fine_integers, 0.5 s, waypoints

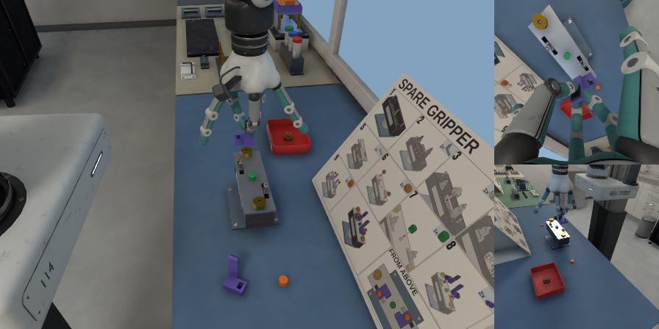R 399 288 187, 0 1 -100, -11 99 1, 5, tips 0 -10 146, 90 -29 145, 7 9 146, -6 9 146, -97 -31 142. Camera 364 -261 548, 4 77 -64, 100 -6 0
39892,28813,18685,-1681,31325,115,544,0,-1016,14606,9019,-2929,14494,653,920,14583,-616,876,14644,-9740,-3145,14176

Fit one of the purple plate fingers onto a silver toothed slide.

40159,27564,17570,-1557,31402,40,0,0,465,13691,8996,-2909,14509,-53,-111,13810,153,-395,13765,-9986,-3222,13975
